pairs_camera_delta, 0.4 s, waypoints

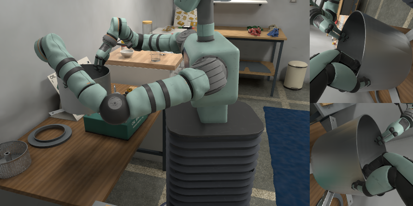R -244 -149 1155, -32 78 54, -41 40 -82, 0, tips 13 34 104, 20 42 105, 5 41 105. L -329 -67 987, -33 77 55, -42 40 -82, 0, tips 13 -35 104, 20 -43 105, 6 -43 105. Base. Camera 1501, -1 -90 -43

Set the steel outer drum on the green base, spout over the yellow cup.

R: position x=+2 y=-1 z=-2 rotation rx=+0.2 ry=-0.1 rz=+0.1 thumb thumb_x=+5 thumb_y=+33 thumb_z=-20 index index_x=-5 index_y=-16 index_z=-8 middle middle_x=-2 middle_y=-16 middle_z=-11 | L: position x=+2 y=-1 z=-2 rotation rx=+0.1 ry=-0.8 rz=-0.2 thumb thumb_x=+5 thumb_y=-32 thumb_z=-20 index index_x=-5 index_y=+16 index_z=-9 middle middle_x=-2 middle_y=+16 middle_z=-10 | base forward=-33 left=-89 turn_left=-11.9
